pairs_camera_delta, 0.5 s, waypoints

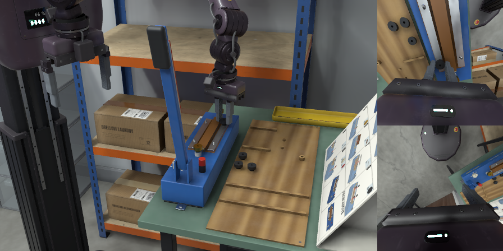R -221 -70 914, 3 89 46, 72 -34 60, 110. L 105 -21 1309, 3 89 46, -79 -26 55, 24. Base. Camera 676, -3 -89 -46

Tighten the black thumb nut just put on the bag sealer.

R: position x=+0 y=+0 z=+0 rotation rx=+0.0 ry=+0.0 rz=-0.1 | L: position x=+0 y=-1 z=+0 rotation rx=-1.0 ry=-34.4 rz=-18.2 grip=+15 | base forward=+0 left=+0 turn_left=+0.0
